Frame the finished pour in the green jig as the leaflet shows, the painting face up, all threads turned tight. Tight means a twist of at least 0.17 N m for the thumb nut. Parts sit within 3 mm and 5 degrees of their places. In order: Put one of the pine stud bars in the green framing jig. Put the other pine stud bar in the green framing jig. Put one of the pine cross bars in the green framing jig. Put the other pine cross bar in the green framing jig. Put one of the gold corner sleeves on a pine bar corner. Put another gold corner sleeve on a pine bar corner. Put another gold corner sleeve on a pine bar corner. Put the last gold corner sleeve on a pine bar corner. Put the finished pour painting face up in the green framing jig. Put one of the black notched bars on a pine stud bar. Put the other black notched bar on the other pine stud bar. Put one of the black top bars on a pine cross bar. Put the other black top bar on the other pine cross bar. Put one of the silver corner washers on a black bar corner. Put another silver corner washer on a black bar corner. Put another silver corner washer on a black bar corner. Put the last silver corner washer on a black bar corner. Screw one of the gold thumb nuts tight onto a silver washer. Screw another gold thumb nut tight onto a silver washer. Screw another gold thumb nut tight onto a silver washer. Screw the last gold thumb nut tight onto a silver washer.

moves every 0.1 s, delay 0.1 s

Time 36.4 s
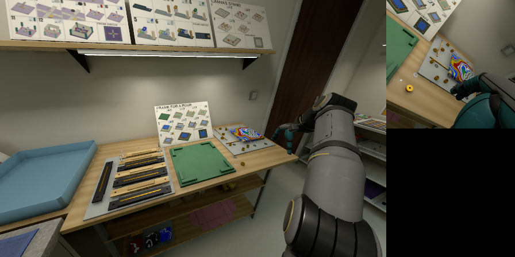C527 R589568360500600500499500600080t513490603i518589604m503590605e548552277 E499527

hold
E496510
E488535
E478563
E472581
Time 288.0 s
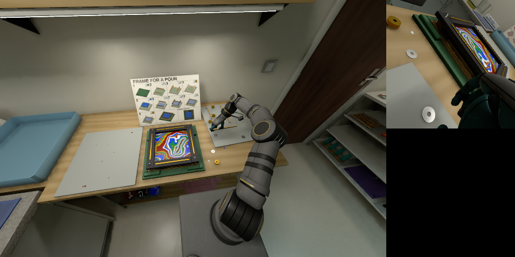C548 R536649384500600500408500462019t514517590i514561591m505536562e564582322 E491549

R499513491
R499519490
R500521492
R499519495
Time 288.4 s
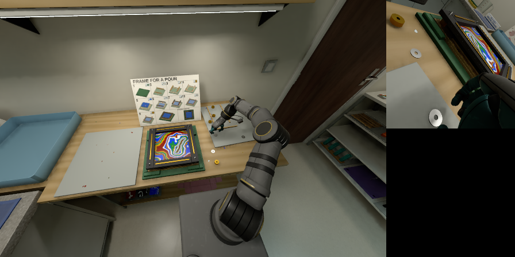C548 R536653382500600500408500462019t514517590i514561591m505536562e565581321 E491549

R500516497
R500510499
hold
hold
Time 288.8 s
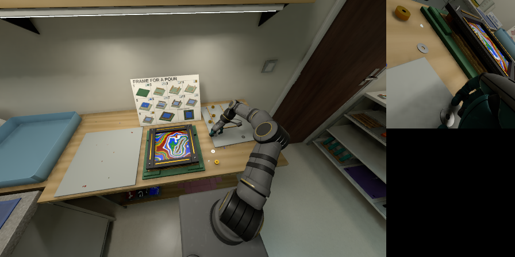C548 R536658381500600500408500462019t514517590i514561591m505536562e566583322 E491549

hold
Rt500505500i500496501
hold
hold
Ri500496501
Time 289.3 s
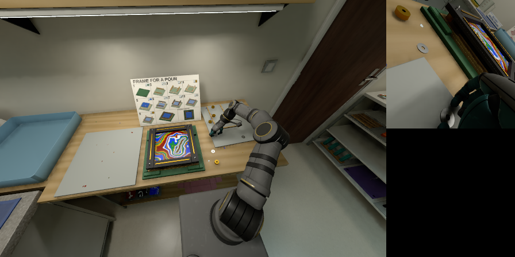C548 R536658381500600500408500462013t514521590i514558591m505536562e566583322 E491549

Rt500502501i500496501
Rt500502500i500496500
Rt501503500i501496500
Rt501503500i501496501
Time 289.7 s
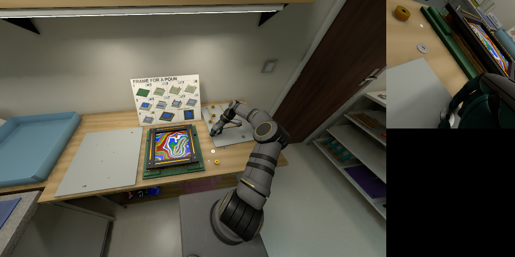C548 R536658381500600500408500462009t514523590i515554591m505536562e566583322 E491549

Rt500502500i500498501
Rt500501499i500499499m500500499
Rt500503498i500497498m500500497
hold
R500499500t500504499i500496499m500500497
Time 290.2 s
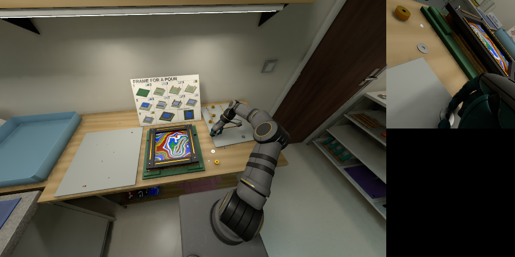C548 R536658381500600500408500462008t515524590i515554591m505537561e566583322 E491549

R500497500m500500497
R500494500
R500491500
R500489500m500500497
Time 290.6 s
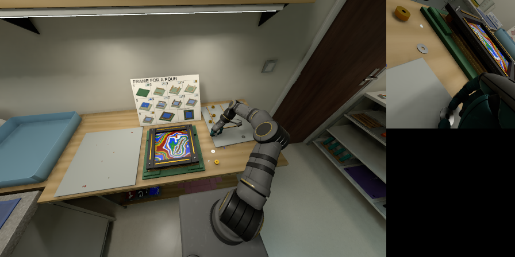C548 R536657381500600500408500462008t515524591i515553592m505537558e565582321 E491549

R500488500t500502499
R500490500i501497499m500501499
Rm500500501
R500497500
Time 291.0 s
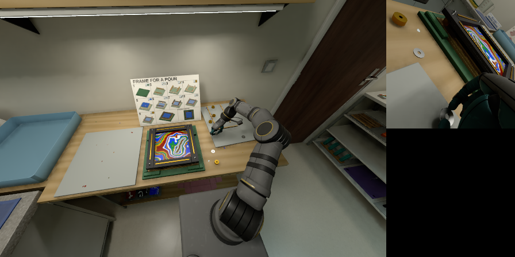C548 R536654381500600500408500462008t515524591i515553592m505537555e565581321 E491549

Ri500497499
hold
hold
R500483500500505500500
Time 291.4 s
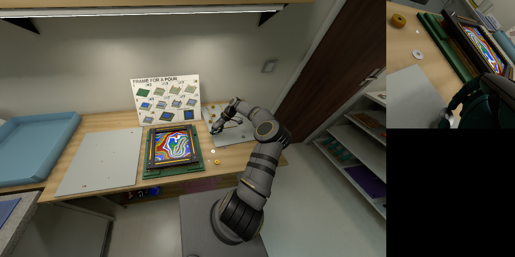C548 R536653381500600500408500462008t515524591i515553592m505537556e565581321 E491549

R498466501500510500500
R489445503500520500500
R476437506500528500500
R454448511500535500500
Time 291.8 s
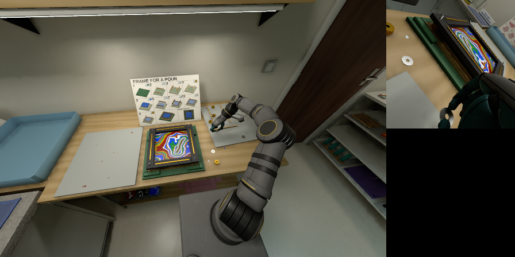C548 R534642382500600500403500474008t515524591i515553592m505537556e564572316 E491549

R433468515500538500500
R419489518500538500500
R416502520500536501500
R428513517500529501500
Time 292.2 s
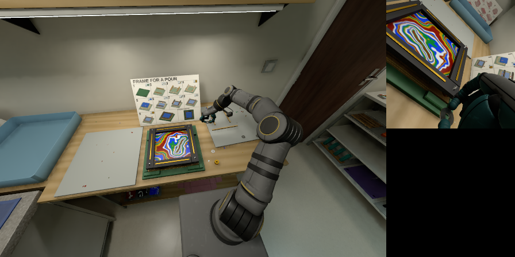C548 R517632386501600500401501510008t515524591i515553592m505537556e558564313 E491549

R445519513501521501500i501496498
R467518507501512501500t500504499
R484511504501506500500i501495498m500500499
hold
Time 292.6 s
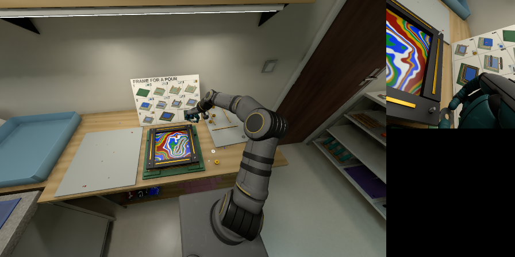C548 R497637391500600500407500537008t515523591i515553592m505537556e549563315 E491549

Rm500501498
Rt500505498
hold
R499503499
R497507497
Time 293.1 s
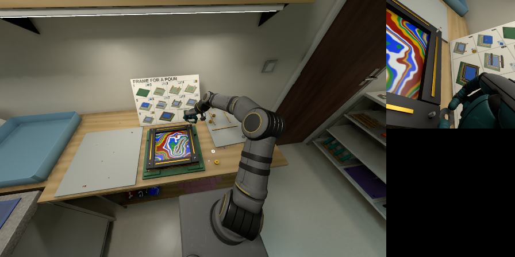C548 R496637391500600500408500538009t515523591i515553592m505538554e548563316 E491549

R495511496
R494511496
R495510498
R497508499
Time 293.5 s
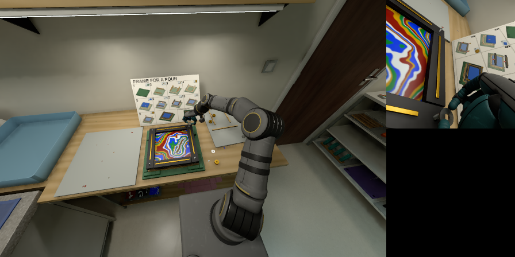C548 R494640390500600500408500538009t515523591i515553592m505538554e548564316 E491549

R499507499
R500506500
R501507500
R501508500
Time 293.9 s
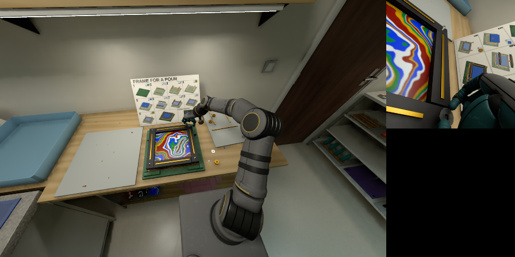C548 R494643390500600500408500538009t515523591i515553592m505538554e548564317 E491549

R501507500
R500505500
hold
hold
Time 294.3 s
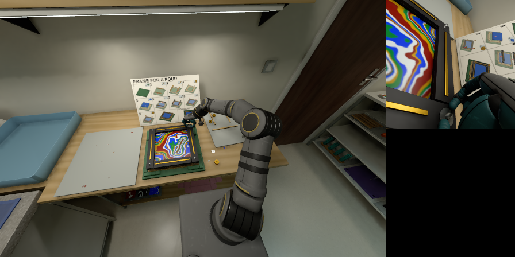C548 R494645390500600500408500538009t515523591i515553592m505538554e548565318 E491549

hold
R501500500500501500500t499503498i500497498
R501500500500503500500t500501500i500499500
Rt500499500i500501500
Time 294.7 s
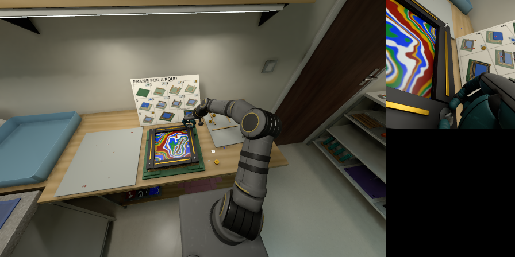C548 R494645390500600500408500539009t514523591i515553592m505538554e548565318 E491549

Rt500498500i500501500
Rt500497500i500502500
R500497500t500497500i500503500
R500486500500498500500t499494500i499508500m500500501
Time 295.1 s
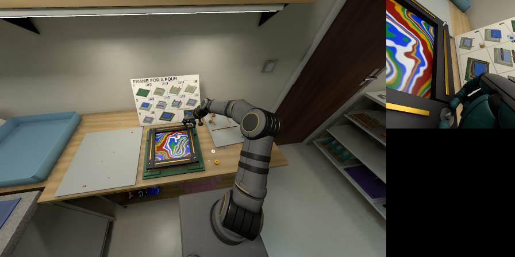C548 R494645390500600500409500541012t514521591i515555592m505538554e548565317 E491549

R502472498500496500500t499496500i499508500m500499504
R512458490500495500500i499506500m500500505
R524452480500494500500m500500505
R538461466500493500500m500500504
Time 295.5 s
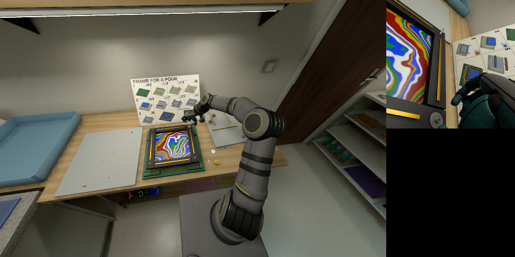C548 R497634387500600500407500536020t514517591i514562592m505537559e549560312 E491549

R549476456499491500500m500499503e522476455
R557491449499490500500i500499500
R560499447499490500500m500500501
R559508447499490500500
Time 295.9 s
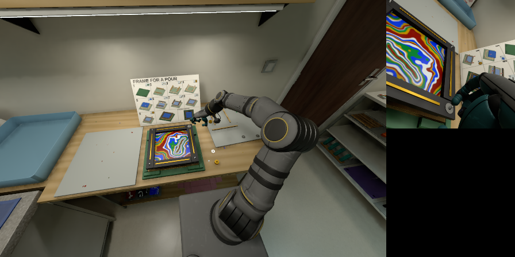C548 R510628375500600501404500529020t513517591i514562592m505536562e554554301 E491549

R556518449499490500500
R545537459499491500500
R532552470499491501500
R518556483499493500500
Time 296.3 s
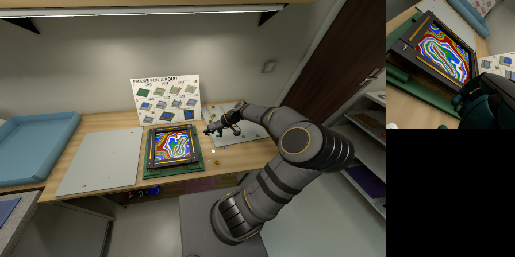C548 R528638358500600500402500517019t513517591i514561592m505537562e560551290 E491549

R508550492499495500500
R503533497
R501518499
hold
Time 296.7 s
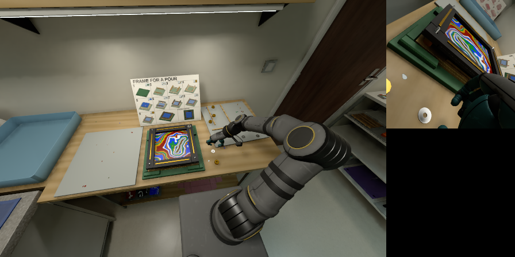C548 R530650356500600500401500513019t513517591i514561592m505537562e566556294 E491549

hold
hold
hold
R497506497
R495512493
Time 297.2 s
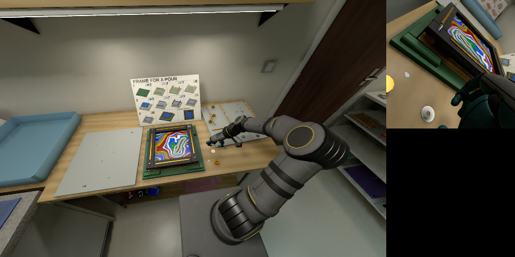C548 R530651356500600500401500513019t513517591i514561592m505537562e566557295 E491549

R494518491
R496521492
R497519495
R499516498
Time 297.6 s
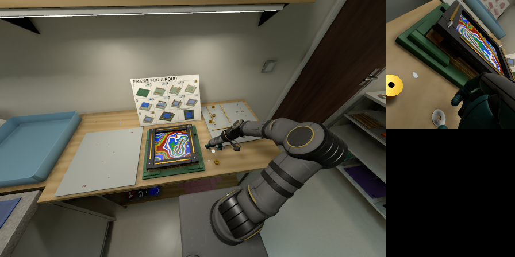C548 R529657353500600500401500513019t513517591i514561592m505537562e568559296 E491549

R499510499
R500505500
hold
Rt500500499i500501500
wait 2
Rt501505500i501496501
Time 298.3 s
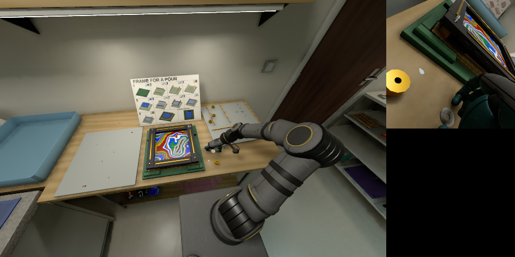C548 R528660353500600500401500513019t513517590i514561591m505537562e569560297 E491549

hold
Ri500496501
Ri500496500
Rt500502500i500495500
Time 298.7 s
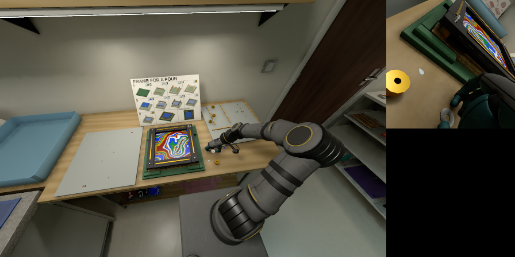C548 R528660353500600500401500513013t514521590i514558591m505537562e569560297 E491549

hold
Rt500502500i500496501
Rt500503500i500496501
Ri500496501
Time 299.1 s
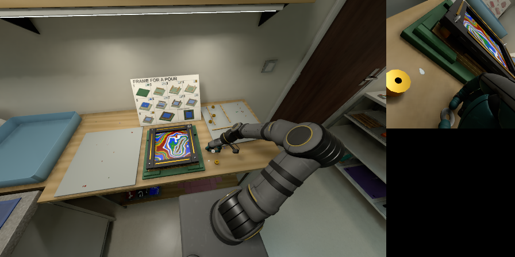C548 R528660353500600500401500513009t514523590i515553591m505537562e569560297 E491549

Rt500501500i500499500
Rt500501499i500498499
Rt501503498i501497498m500500497
R501500500
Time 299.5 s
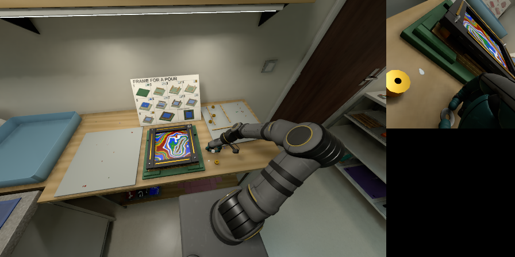C548 R528660353500600500401500513008t514524590i515553591m505537562e569560297 E491549

R501497500t501504499i501496499
R500494500m500500497
R500491501t500503499
R500489501m500500497
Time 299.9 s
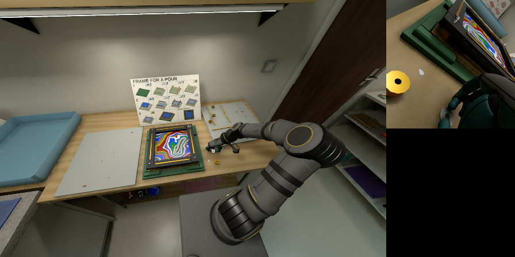C548 R529659353500600500401500513008t515524591i515552592m505537558e569559297 E491549

R500488501
R500490500t500504498i500496498m500500498
hold
R500497500
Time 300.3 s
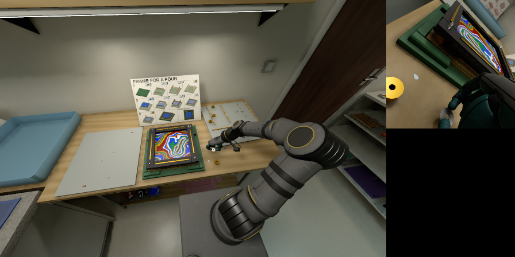C548 R529655353500600500401500513008t515524591i515552592m505537556e567558295 E491549

hold
hold
hold
R500487501501497500500
R500472500501493500500
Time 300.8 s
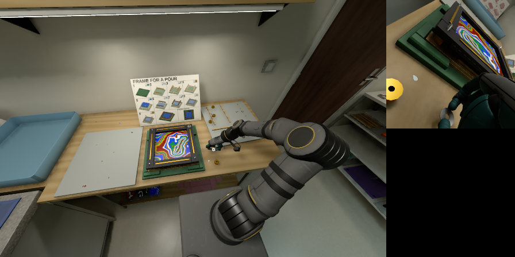C548 R528654353500600500401500512008t515524591i515552592m505537555e567557294 E491549

R496452498500487500500
R490440494500481500500
R474444484499477500500
R457458472499474500500
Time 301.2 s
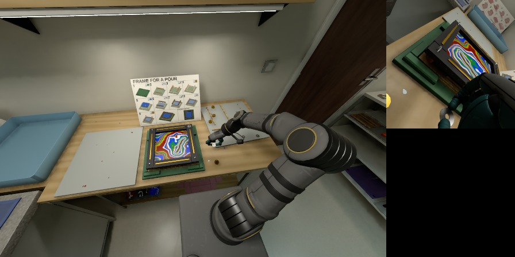C548 R527640352500600501400500498008t515524591i515552592m505537555e562553291 E491549

R443478463499473500500
R439495460499475500500
R447509465499480501500
R461516474499486501500
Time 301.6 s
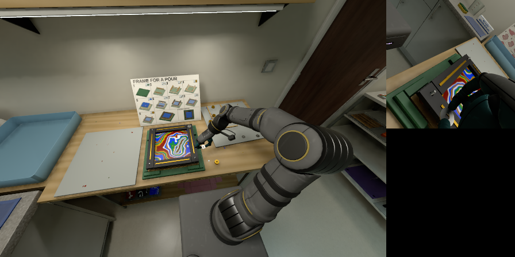C548 R510633341501600500405501470008t515524591i515552592m505537555e553547287 E491549

R477514485
hold
hold
hold
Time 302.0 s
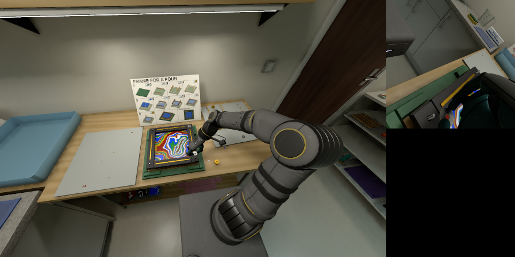C548 R502637336500600499408500462008t515524591i515552592m505537555e552548290 E491549

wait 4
R501500501
hold
hold
R501504498
R501509496
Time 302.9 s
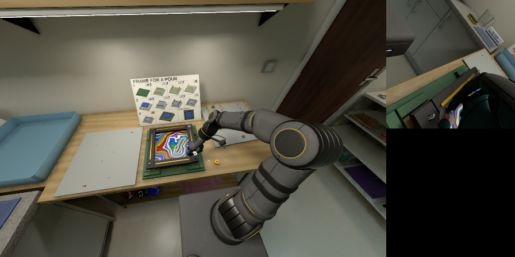C548 R502637336500600500408500462008t515524591i515552592m505537555e553548290 E491549

R501511495
R500511495
R500509497
R500507498
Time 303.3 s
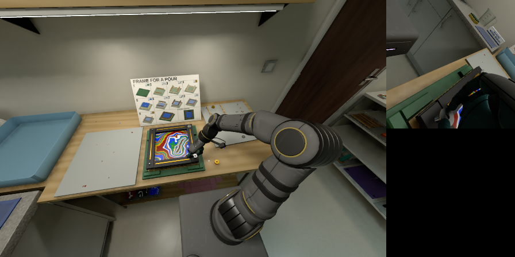C548 R502641334500600499408500462008t515524591i515552592m505537555e554549291 E491549

R500506500
R500506500
R500508500
R501509500
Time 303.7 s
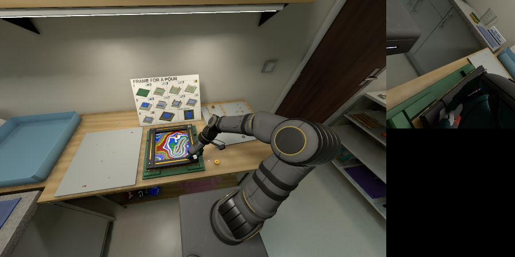C548 R502643334500600499408500462008t515524591i515552592m505537555e554549292 E491549

hold
hold
hold
Rt499503498i501495498m500501499
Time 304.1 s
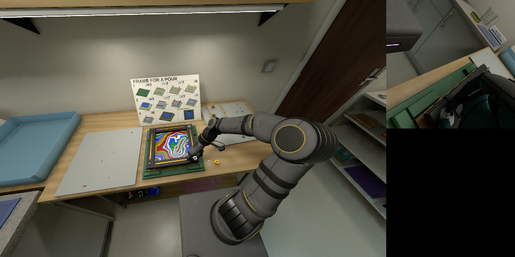C548 R502645334500600499408500462008t515524591i515553592m505537555e555550293 E491549

hold
R500500501
hold
hold
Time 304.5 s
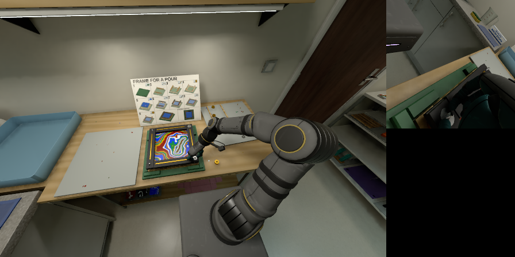C548 R502645334500600499408500462008t514524591i515553592m505538554e555550293 E491549

R500500500
R501500500
hold
R501499501
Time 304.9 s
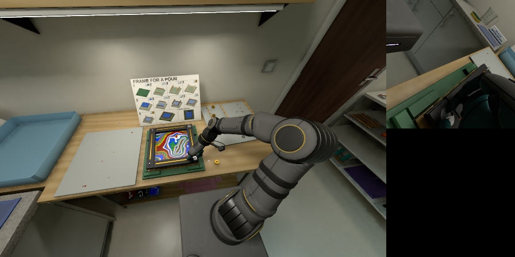C548 R502645334500600500408500462008t514524591i515553592m505538554e555550293 E491549

hold
R500499502
R499500501
R499500500
